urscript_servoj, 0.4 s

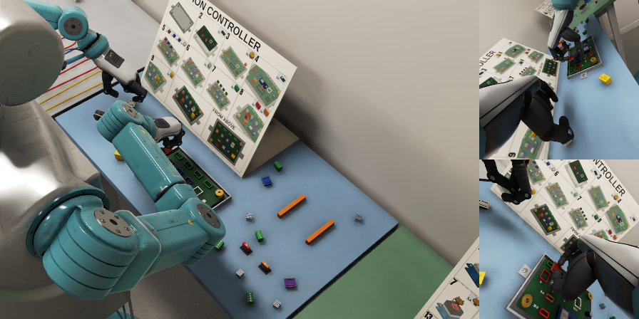R joints 45 -6 -81 90 0 -96 81, 394 111 861, 3 1 -100, 100 0 3, 4, tips 18 34 106, 18 60 108, 6 44 63. L joints 50 74 -71 107 96 -37 -41, 408 295 881, 1 -2 -100, -50 86 -3, 23, tips 17 -20 106, 17 -73 108, 6 -44 74. Torso joints 350. Base. Camera -58 -648 1917, 42 47 -78, 76 -65 1
servoj([0.7899, -0.1009, -1.4058, 1.5727, 0.0036, -1.6692, 1.4113]) # right
rq_move(246) # right
set_thumb([0.018, 0.034, 0.106]) # right
set_index([0.018, 0.060, 0.108]) # right
set_middle([0.006, 0.044, 0.063]) # right
servoj([0.8680, 1.2874, -1.2366, 1.8704, 1.6822, -0.6456, -0.7221]) # left
rq_move(194) # left
set_thumb([0.017, -0.020, 0.106]) # left
set_index([0.017, -0.073, 0.108]) # left
set_middle([0.006, -0.044, 0.074]) # left
set_torso([0.350])
set_base([0.000, 0.000, 0.0000])

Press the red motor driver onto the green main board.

servoj([0.7871, -0.0990, -1.4207, 1.5512, 0.0031, -1.6451, 1.4259]) # right
rq_move(255) # right
set_thumb([0.018, 0.041, 0.103]) # right
set_index([0.019, 0.053, 0.105]) # right
set_middle([0.006, 0.045, 0.063]) # right
servoj([0.8615, 1.2686, -1.2324, 1.8227, 1.7141, -0.6499, -0.7723]) # left
rq_move(193) # left
